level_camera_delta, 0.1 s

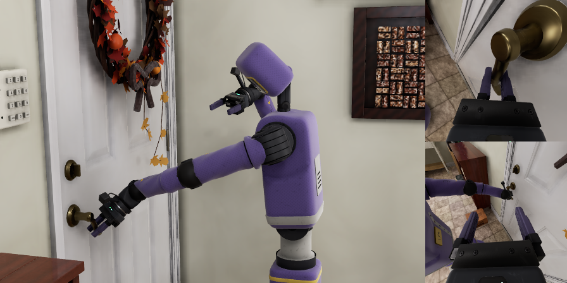R 26 243 2013, -69 27 -67, -72 -12 69, 68. L -367 578 1805, -75 63 -20, -57 -46 68, 16. Camera 1446, 0 17 99, 100 2 0

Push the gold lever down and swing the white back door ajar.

R499500499500500500500 L498505492501498500484
